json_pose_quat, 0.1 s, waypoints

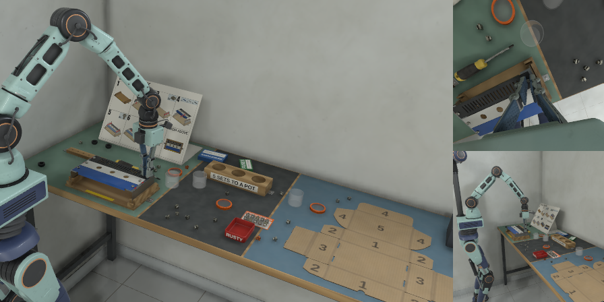R 468 -215 88, 0 0 -100, -22 -98 0, 9. Base. Camera -824 -1027 962, 83 33 -45, 41 -91 9
{"arm": {"position": [0.468, -0.215, 0.088], "rotation": [0.001, -0.994, 0.112, 0.001], "gripper": 0.009}, "base": [0.000, 0.000, 0.000]}

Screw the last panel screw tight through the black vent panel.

{"arm": {"position": [0.469, -0.215, 0.089], "rotation": [0.001, -0.996, 0.092, 0.001], "gripper": 0.019}, "base": [0.000, 0.001, 0.000]}
